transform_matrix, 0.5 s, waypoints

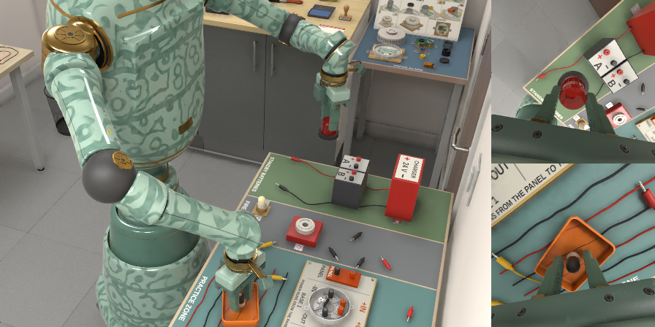R 464 -272 28, -1 0 -100, -17 -98 0, 31. L 437 245 189, 0 1 -100, 72 -69 0, 40. Base. Camera 881 -988 1046, -39 69 -61, 87 49 0
right matrix: 0.985 -0.174 -0.007 0.464 -0.174 -0.985 0.002 -0.272 -0.007 -0.001 -1.000 0.028; gripper: 0.031
left matrix: 0.689 0.725 0.001 0.437 0.725 -0.689 0.006 0.245 0.006 -0.004 -1.000 0.189; gripper: 0.040
base: 0.000 0.000 0.000

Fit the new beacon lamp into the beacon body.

right matrix: 0.985 -0.174 -0.007 0.463 -0.174 -0.985 0.003 -0.268 -0.007 -0.002 -1.000 0.061
left matrix: 0.689 0.725 0.001 0.437 0.725 -0.689 0.007 0.245 0.006 -0.003 -1.000 0.190; gripper: 0.036
